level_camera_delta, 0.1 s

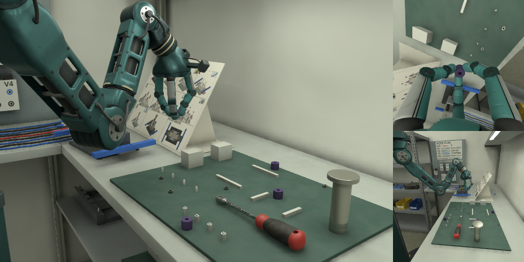R -53 200 944, 6 99 9, -89 9 -45, 14, tips 0 -14 152, 16 9 152, -13 7 152. Base. Camera 361, 0 26 97, 100 0 0

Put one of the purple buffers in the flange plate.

R458484524505501499486t500509496i487492493m512494494 B500500500
